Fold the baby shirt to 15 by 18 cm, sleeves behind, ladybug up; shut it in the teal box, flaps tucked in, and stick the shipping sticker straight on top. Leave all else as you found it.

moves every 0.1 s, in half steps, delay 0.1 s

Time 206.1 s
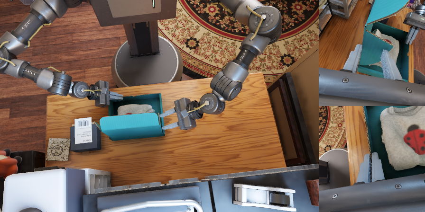C573 R445775341571570506509500400003e340705362 L493736302419557486482499598040e580677372

L526502508
L526500505500500500497
L524500501500500500496
R501502501500500500510 L524500498500500500497
R501502501500500500507 L523502496500500500497
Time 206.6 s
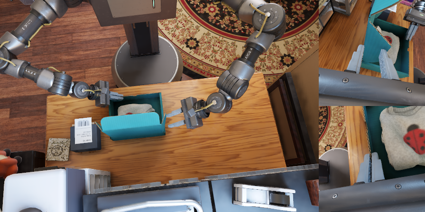C573 R445775341571571507509500400003e340705362 L499736302419557486482499598030e583677375

R502502504500498500510 L520502496
L518502492
R500500503500500500509 L517500491
R500494503
R500484503 L504502501
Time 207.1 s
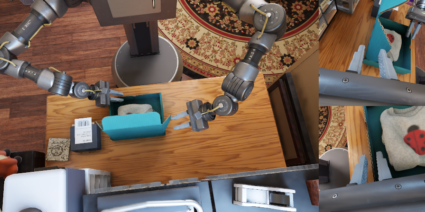C573 R445775341571571507510500400019e340705362 L504736300419557486482499598029e584677375

R500474503
R501466501500500500503
R501462501 L500500503
R500464503
R494466497500502497500
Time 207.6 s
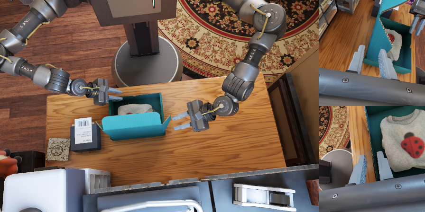C573 R445767341571570507510500400022e339701362 L504736299419557486482499598029e584678375

R487466491500502494500
R474468478500502494500
R462468470501504493503
R452468461501504493500
R445468454501504493500e489486515
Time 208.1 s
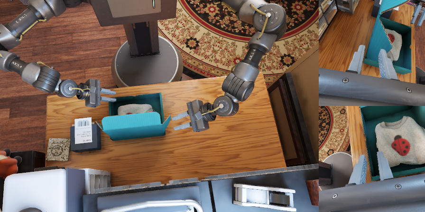C573 R439758336574567505507500400022e334698367 L504736299419557486482499598029e584677375

R442468445500504494500
R439470443500504494500
R441470440500502494500
R444472440501502493500
R453470439501504493500
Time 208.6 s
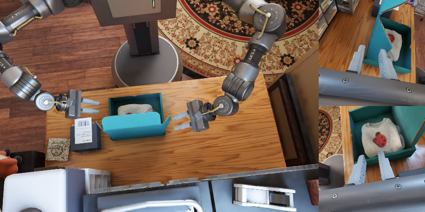C573 R423750321578562504504500400025e329695373 L504736299419557486482499598029e584677375

R460472443500504494503
R474474449500504494500
R487476452500504494500
R501476455
R511474456
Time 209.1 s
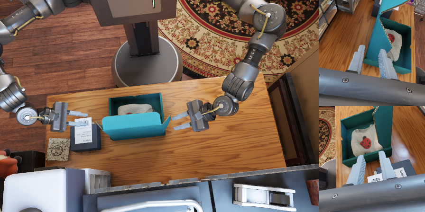C573 R415742306582558501501501400028e331692371 L504736299419558486482499598029e584677375

R518476457
R524478460
R526484467
R525488477
R524494489
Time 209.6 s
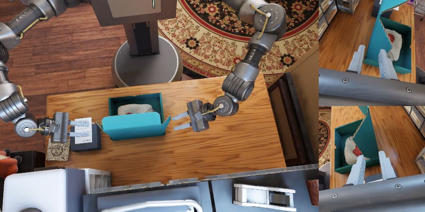C573 R420737294582558502501501400028e341689362 L504736299419557486482499598029e584677375

R524498498
R526502502
R528502505
hold
hold
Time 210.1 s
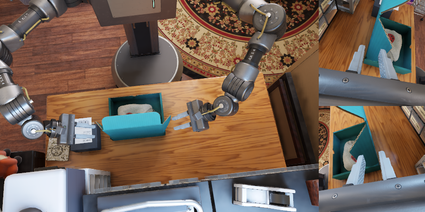C573 R427736293582558501501501400028e345689359 L504736299419557486482499598029e584677375

R502500504
hold
hold
R504502507 L496502507
R508502512 L490502510
